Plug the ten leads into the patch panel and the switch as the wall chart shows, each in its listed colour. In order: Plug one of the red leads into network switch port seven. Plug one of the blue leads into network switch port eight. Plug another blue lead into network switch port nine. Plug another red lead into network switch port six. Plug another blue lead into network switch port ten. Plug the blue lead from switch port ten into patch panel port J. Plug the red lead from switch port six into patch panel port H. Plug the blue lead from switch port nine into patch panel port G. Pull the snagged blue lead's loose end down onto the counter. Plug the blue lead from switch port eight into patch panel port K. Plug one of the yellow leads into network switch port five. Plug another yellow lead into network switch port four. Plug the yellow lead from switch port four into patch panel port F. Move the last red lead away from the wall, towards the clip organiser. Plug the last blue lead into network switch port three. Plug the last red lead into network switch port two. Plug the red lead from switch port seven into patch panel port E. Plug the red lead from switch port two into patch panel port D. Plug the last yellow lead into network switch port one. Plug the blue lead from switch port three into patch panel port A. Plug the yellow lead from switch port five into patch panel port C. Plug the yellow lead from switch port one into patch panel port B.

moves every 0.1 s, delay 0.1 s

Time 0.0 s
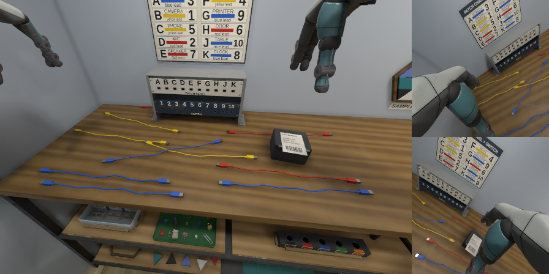C538 R553527339500600501514499599119t521486652i530630654m506630655e646513263 L393530354500600500485500401119t521514652i530370654m506370654e331545259 E508537

hold
Ri499500500m500498500
Ri497500500m500476498
Ri494500500m501446482
Ri493500499m502433454
Rm502452448
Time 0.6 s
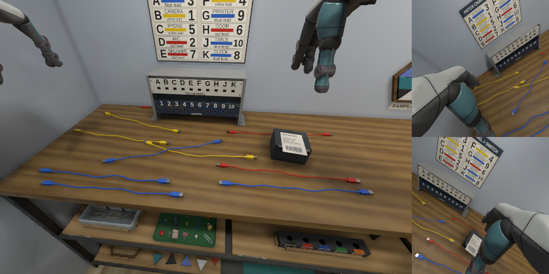C538 R553527339500600501514499599102t521486652i525629653m506589645e646513263 L393530354500600500485500401119t521514652i530370654m506370654e331545259 E508537

Rm502479463
hold
Rm501498492
Rm500500494
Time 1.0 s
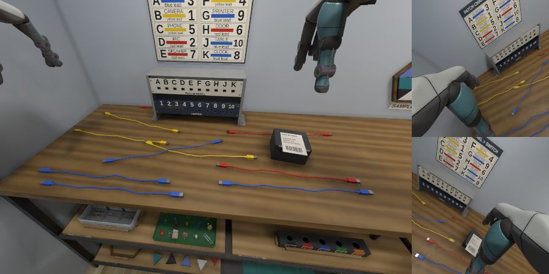C538 R553527339500600501514499599083t521486652i522625654m508554598e646513263 L393530354500600500485500401119t521514652i530370654m506370654e331545259 E508537

Li499500500m500502500
Li497500500m500524498
Li494500500m500553482
Li493500499m502566454
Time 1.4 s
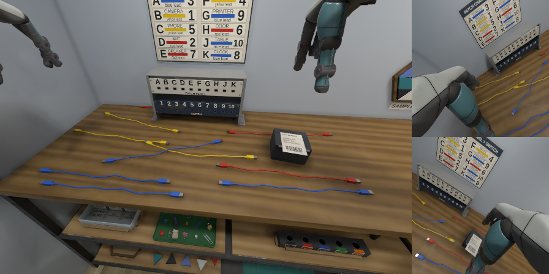C538 R553527339500600501514499599083t521486652i522625654m508555593e646513263 L393530354500600500485500401116t521514652i528370653m506385654e331545259 E508537

Lm503548449
Lm502522463
Lm501506485
Lm500502492
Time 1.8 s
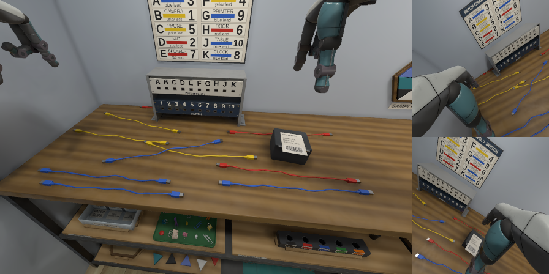C538 R553527339500600501514499599083t521486652i522625654m508555593e646513263 L393530354500600500485500401084t522514652i522374654m508445600e331545259 E508537

Ri499499500 Li500501500m500500494
R500498500t500503501i499496500 L500498500t500497501i500504501
R500495500t500507501i500493500 L500495500t500493501i500506500
R500495500t500510501i500493499 L500495500t500490501i499506499
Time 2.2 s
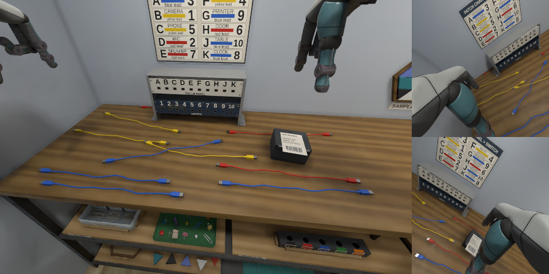C538 R553526339500600501514499599079t521488652i521619656m508555593e646513263 L393529354500600500485500401079t522512652i522381656m508445593e332545259 E508537

Rt500511501i500493499 Lt499489501i499507499
Rt500510500i500493499 Lt500490500i500508499
Rt500510500i500492500 Lt500490500i500509500
Rt500511500i500490496 Lt500489500i500510496
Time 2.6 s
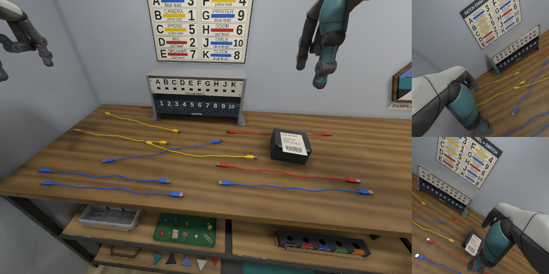C538 R553525339500600501514499599061t522501653i521610655m508555593e646512263 L393528354500600500485500401061t521499654i522390655m508445593e332545260 E508537

Rt500509498i501490490 Lt500491499i501510490 E500498
Rt500510493i502490485 Lt500490493i502510485 E499490
Rt502510487i503491485 Lt502490487i503509485 E498480
Rt502511482i502491490 Lt502490483i502509490 E497478
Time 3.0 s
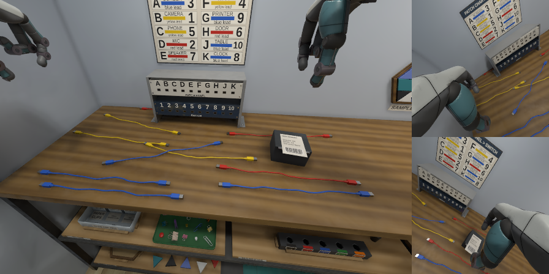C537 R553526339500600501514499599040t522515649i523596642m508555593e646513263 L392529353500600500485500401040t522485650i523404642m508445593e332546260 E508536

Ri502491496 Lt502494487i502509496
Rt500507492i500497499 Lt500493492i500503499
Rt500504498i500496500 Li500504500
Ri500498500 Lt500497499i500502500
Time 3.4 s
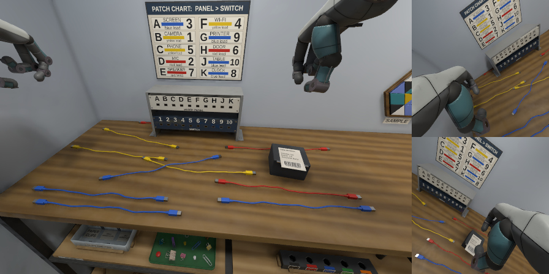C533 R552527339500600501513499599025t524526633i525587635m508555593e645514264 L391530352500600500486500401025t524475634i525413635m508445593e332547258 E507533

hold
Rt500503500 Lt500497500
Rt500501500i500499500 Lt500498500
Rt501504499i501496499m500500498 Lt501497499i501503499m500500499 B500498504
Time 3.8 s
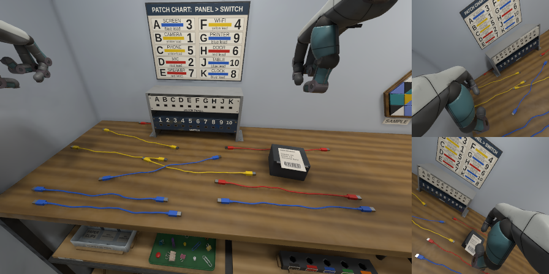C533 R552527339500600501513499599021t524528633i525585635m508555593e645514264 L391530352500600500486500401021t524472634i525415635m508445593e332547258 E507533

Rt500501500i500501500m500499500 Lt500499500i500501500m501500500 B501492515
Rt500501500i500499500 Lt500499500m501500500 B503483531
Rt500501500i500502500m500500501 Lt500498500i500498500m500500501 B505475545
Ri500501500 Li500499500 B505470553
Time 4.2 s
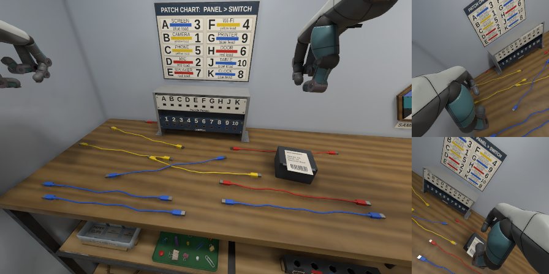C533 R552527339500600501513499599018t524530633i526584635m508554593e646514262 L391530352500600500487500401019t524470633i525416635m509445593e332547260 E507533

B505470553
B505474547
B504481535
B502490519
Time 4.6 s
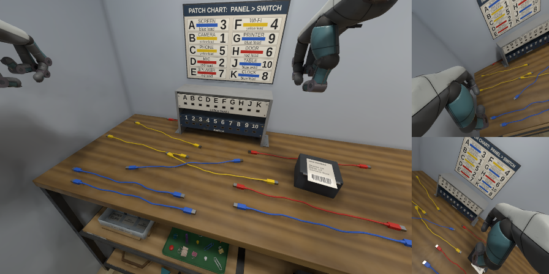C533 R552527339500600501513499599018t524531633i526585635m508554593e645514263 L391530352500600500486500401018t524468633i526415635m508445593e331547260 E507533

hold
hold
hold
hold
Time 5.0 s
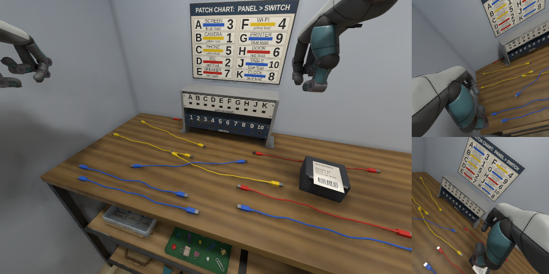C533 R552527339500600501513499599018t524531633i526585635m508554593e645514265 L391530352500600500486500401018t524468633i526415635m508445593e332547257 E507533

hold
hold
E490501
E469503
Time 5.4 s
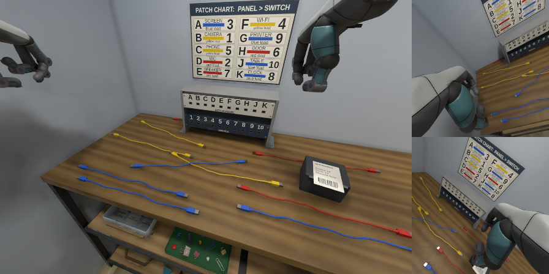C533 R551527339500600501513499599018t524531633i526585635m508554593e645514264 L391530352500600500487500401018t524468633i526415635m508445593e332547257 E507533

E451505
E448506
hold
hold
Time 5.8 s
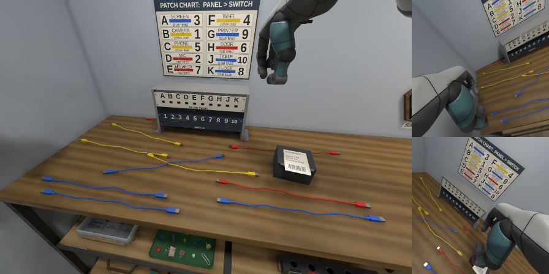C534 R531527347500600501496499600018t524531633i526585635m508554593e637514289 L371530332500600500504500400018t524468633i526415635m508445593e329547228 E497534

hold
hold
hold
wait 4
L499500501501499501500
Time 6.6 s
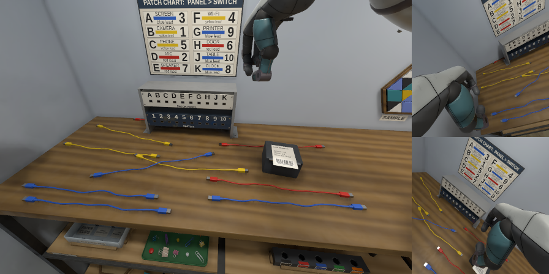C535 R526527348500600501492499600018t524531633i526585635m508554593e634514295 L367530326500600500508500400018t524468633i526415635m508445593e329547222 E495534

L499500503502498502500
L498500504503497502500
L498500505504497503500
L497499506505496504500
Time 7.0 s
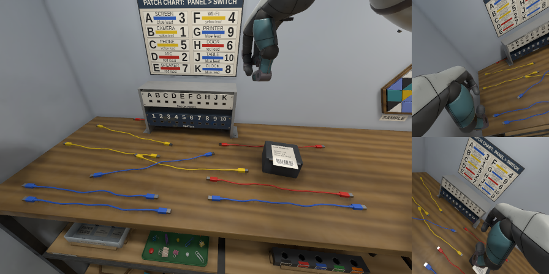C535 R526527348500600501492499600018t524531633i526585635m508554593e634514295 L366530328497600503511503401018t524468633i526415635m508445593e329547221 E495534

L497498508505496505500e499498497
L497497509506495505500e499496496
L496497509508494506500
L496496509510494507500
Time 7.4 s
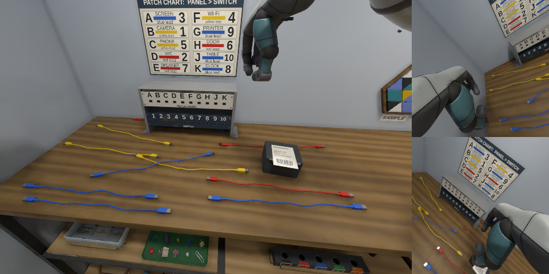C535 R526527348500600501492499600018t524531633i526585635m508554593e634514295 L364528331490599510517512402018t524468633i526415635m508445593e329546220 E495534

L497495510510495508500
L497493510511495508500e499496493
L498491511513495509500e499494491
L499489510514495509500e499495491
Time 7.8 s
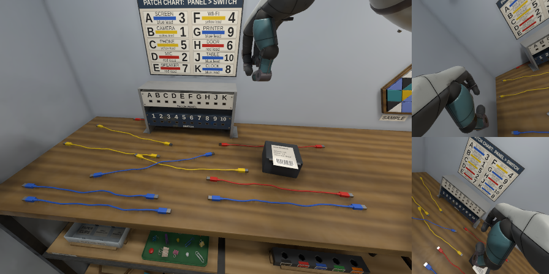C535 R526527348500600500492499600018t524531633i526585635m508554593e634514295 L363526336478595523522528406018t524468633i526415635m508445593e328545219 E495534

L503488511515497510500e499495492
L507487514517500510500e500496492
L515488519518504511500e499498493
L523494524517508511500e500498497
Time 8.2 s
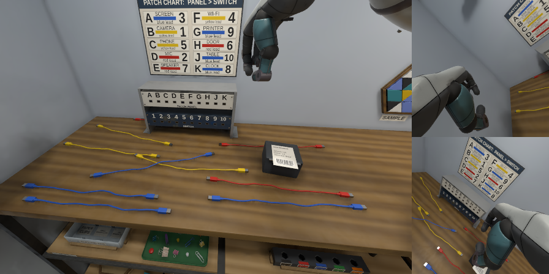C535 R526527348500600501492499600018t524531633i526585635m508554593e634514295 L364520342465584542519550416018t524468633i526415635m508445593e328544216 E495534

L531498527515513510500e500499499
L536502528513516510500e500501501
L539504527511518510500e500503504
L540504528511520512500e501502506
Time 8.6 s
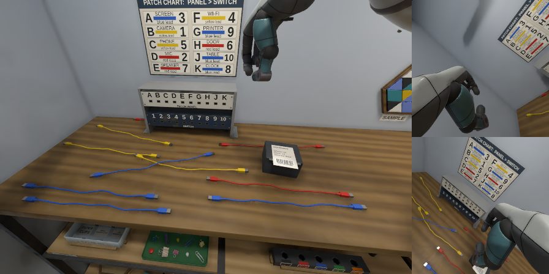C535 R526527348500600501492499600018t524531633i526585635m508554593e634514295 L377519354463568563496567426018t524468633i526415635m508445593e328544216 E495534

L541502529511521515500e501505510
L542501529512521518500e503507516
L544501529512521520500e502509518
L546501527513522522500e505508522
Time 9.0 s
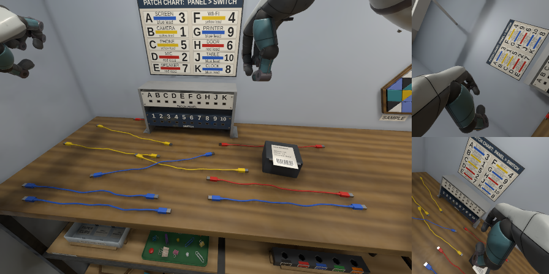C535 R526527348500600501492499600018t524531633i526585635m508554593e634514295 L394519366470550581462572442018t524468633i526415635m508445593e329546222 E495534

L548502525515522524500e504509521
L550503521517521526500e506510524
L550504518518521528500
L552505516520520531500
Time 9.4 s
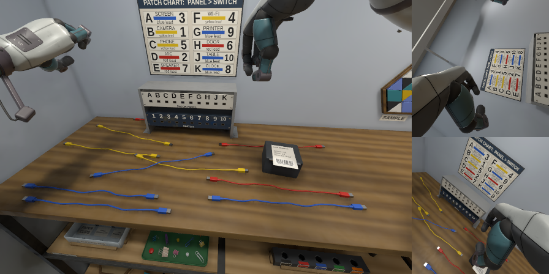C535 R526527348500600501492499600018t524531633i526585635m508554593e634514295 L414518375483523596425560473018t524468633i526415635m508445593e331549231 E495534

L552506514524519534500
L554510510527519535500
L555513505528519536500
L558515496530519537500
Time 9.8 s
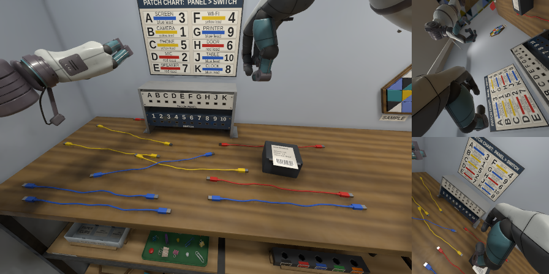C535 R526527348500600501492499600018t524531633i526585635m508554593e634514295 L437520380508487599403521510018t524468633i526415635m508445593e335553243 E495534

L560514483533520537500
L559513471533520537500
L552512463531519536500
L544514459529518535500
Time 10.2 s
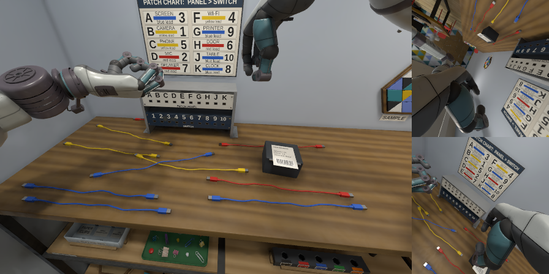C535 R526527348500600500492500600018t524531633i526585635m508554593e634514295 L462525370547459578414461532018t524468633i526415635m508445593e339554253 E495534

L537519460527517534500
L529524464526516534500
L522528468525515534500e503483507
L515531472524515534500
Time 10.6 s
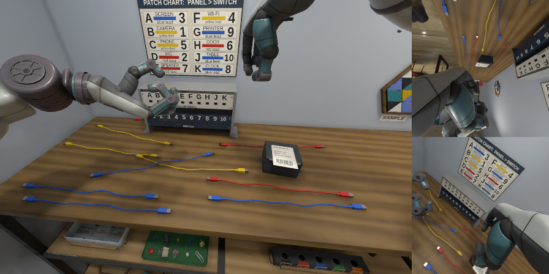C535 R526527348500600500492499600018t524531633i526585635m508554593e634514295 L477534353581466547451416524018t524468633i526415635m508445593e340547256 E495534

L508532477522514534500
L501532482521512533500
L495531487521511532500
L490529492520510532500e503480504
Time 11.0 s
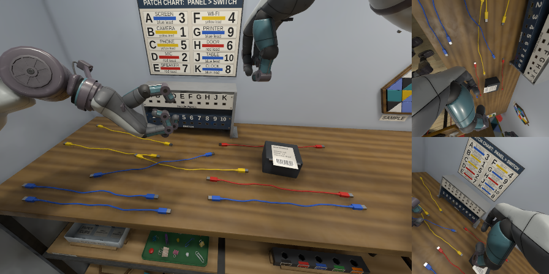C535 R526527348500600500492499600018t524531633i526585635m508554593e634514295 L480549343597496523497400498018t524468633i526415635m508445593e341541258 E495534

L485525496518508532500
L481521499517507531500
L478518502517506529500
L476514506516505528500e502484502
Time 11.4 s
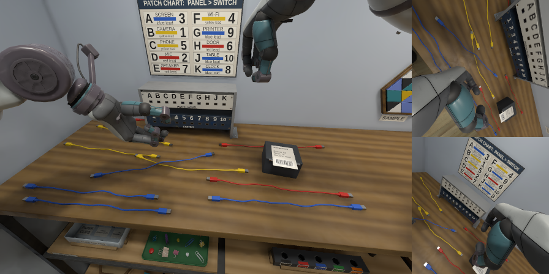C535 R526527348500600500492499600018t524531633i526585635m508554593e634514295 L473561342593533515536412471018t524468633i526415635m508445593e341535259 E495534

L476510507515504527500e502483502
L475504508514503526500e504484503
L475500508513502524500e503487502
L476498508512501522500e503486501
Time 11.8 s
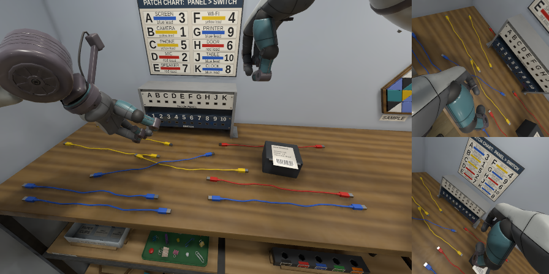C535 R526527348500600501492499600018t524531633i526585635m508554593e634514295 L461564345576562519562438451018t524468633i526415635m508445593e342528259 E495534

L477496508511500520500
L478494508510500519500
L479491507510499518500
L481490506509499516500
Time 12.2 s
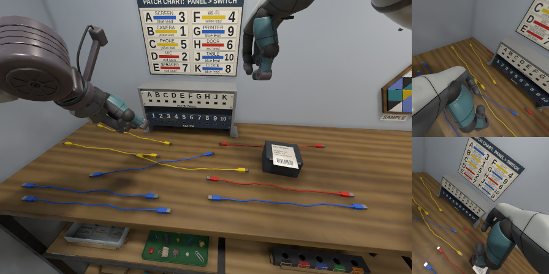C535 R526526348500600501492499600018t524531633i526585635m508554593e634513295 L451562348557577529575466443018t524468633i526415635m508445593e343523258 E495534

L483490505508499514500
L485490505507499512500e503489500
L487491504506499510500e503491500
L490492503505499509500e502494501
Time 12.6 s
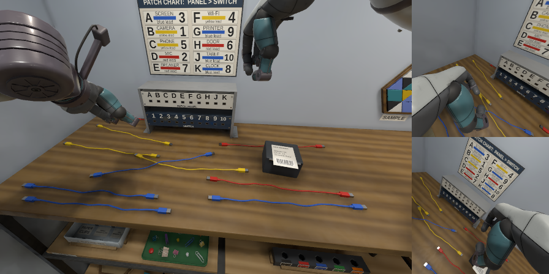C535 R526527348500600501492499600018t524531633i526585635m508554593e634514295 L443559351541582539580487441018t524468633i526415635m508445593e343521258 E495534

L491494502504499507500e501497500
L493494502503499506500
L495495501502499504500
L498497500502499502500
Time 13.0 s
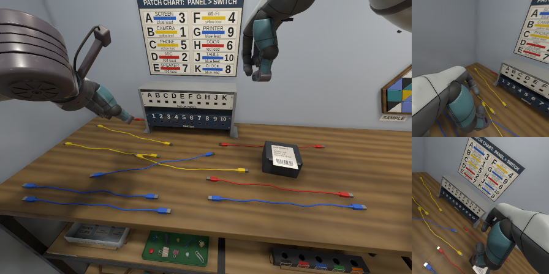C535 R526527348500600500492499600018t524531633i526585635m508554593e634514295 L439556352533584543581498442018t524468633i526415635m508445593e343519258 E495534

hold
hold
R498508500500501502500 L496497507500503501500
R496519499500503504500 L492494514500506501500
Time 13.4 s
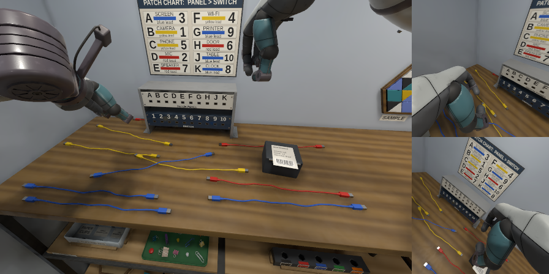C535 R526527348500600501492499600018t524531633i526585635m508554593e634514295 L439556352532584545582500442018t524468633i526415635m508445593e343518258 E495534

R494531499499505507500 L486489523500509500500
R492539498499507509500 L483486528500512500500
R490547498500508510500 L479483534500515500500e492505486
R490551498501509511500e511526495 L477482537501517500500e494503488
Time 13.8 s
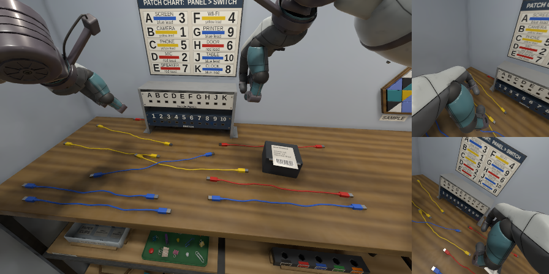C535 R522543347488599501501500600018t524531633i526585635m508554593e637523295 L432550364538585538570500429018t524468633i526415635m508445593e341520253 E495534

R490553497501509512500 L476480540501517499500e496503493
R490553497501509512500 L477480539501517499500e499503499
R490553497501509512500 L479482536501515500500e501501503
R490553497501509512500 L481485532502513500500e502499504
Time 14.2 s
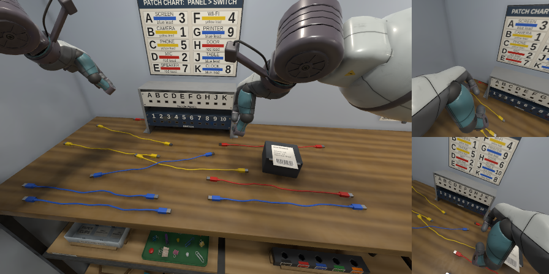C535 R518561347474596504512499599018t524531633i526585635m508554593e640531293 L424544377545585528554499416018t524468633i526415635m508445593e340521252 E495534

R489553496502508512500 L486488525502510500500e503499506
R489554495503508512500 L489492517501507499500
R489553496503509512500 L494495509501504499500
R490552496503509512500
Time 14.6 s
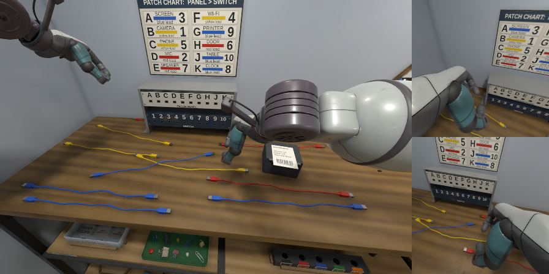C535 R513583345459591510524500597018t524531633i526585635m508554593e642544292 L419540386549584522542500409018t524468633i526415635m508445593e341520255 E495534

R491549496503507510500
R493544497503506507500e497529498
R495534498502504504500e498520499
R498525499e500514498
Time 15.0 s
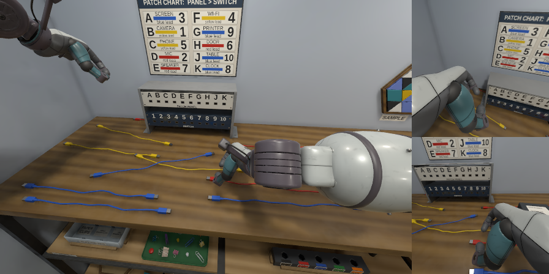C535 R509601345450584518534500594018t524531633i526585635m508554593e641558291 L419539386549584523542500409018t524468633i526415635m508445593e341521255 E495534

R500513500e501508498
R500505500e500502500
hold
hold
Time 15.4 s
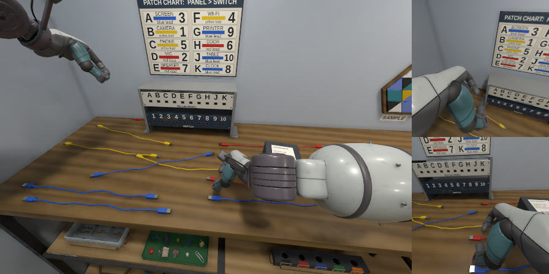C535 R509606345449584519534500594018t524531633i526585635m508554593e641562290 L419539386549584523542500409018t524468633i526415635m508445593e341521255 E495534

hold
R499505506500499500500
R497511512
R497516514500499500500
R497517512500499500500
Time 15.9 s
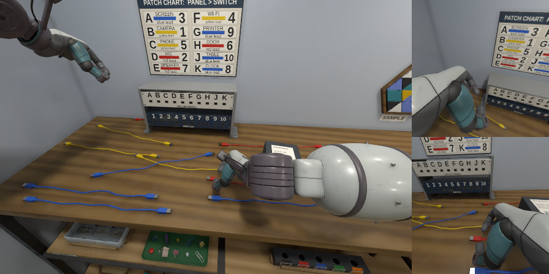C535 R508608347449584518534500594018t524531633i526585635m508554593e640563291 L419539386549584523542500409018t524468633i526415635m508445593e341521255 E495534

R498517507500499501500
R499515503
R500510500
hold
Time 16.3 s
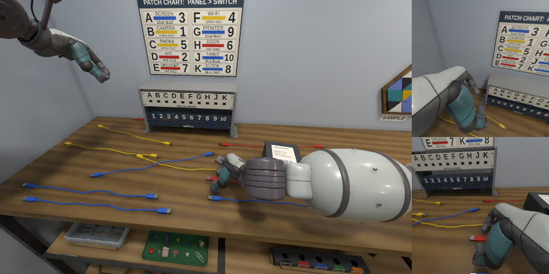C535 R507615350448584517532500595018t524531633i526585635m508554593e639567291 L419539386549584523542500409018t524468633i526415635m508445593e341521255 E495534

hold
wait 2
R501502501
R501503502500501500500
hold
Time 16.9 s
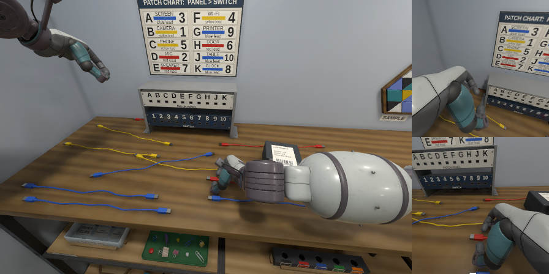C535 R507616350448584518532500595018t525531633i526585635m508554593e639567291 L419539386549584523542500409018t524468633i526415635m508445593e341521255 E495534

R500503501
Rt499501501
hold
Rt498501501i499500501
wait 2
Rt499504500i500497500
Rt499505500i500495500
hold
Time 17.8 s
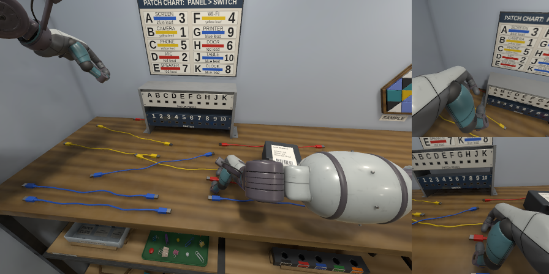C535 R507616351448584518533500594017t525532633i525584635m508554593e639567291 L419539386549584523542500409018t524468633i526415635m508445593e341521255 E495534

Ri501495500
Ri501495500
Rt499502500i501495500
Rt499503500i500495500
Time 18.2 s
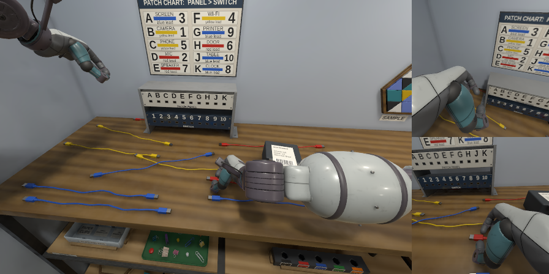C535 R507616351448584518533500594010t525535633i527577635m508554593e639567291 L419539386549584523542500409018t524468633i526415635m508445593e341521255 E495534

Rt499504500i500495500
Ri500495500
Rt499504500i501495500
Rt499499500i500499500
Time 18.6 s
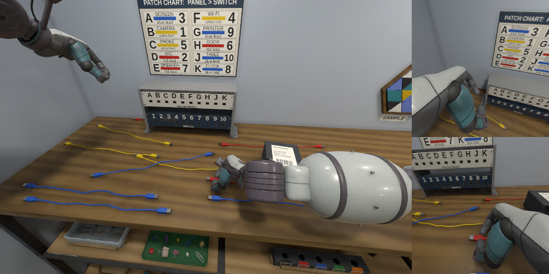C535 R507616351448584518533500594004t525538633i527572635m508554593e639567291 L419539386549584523542500409018t524468633i526415635m508445593e341521255 E495534

Rt499503499i501497498m500500499
Rt499507497i501494496m500499496
Rt500509497i502492496
Ri501493496m500500496
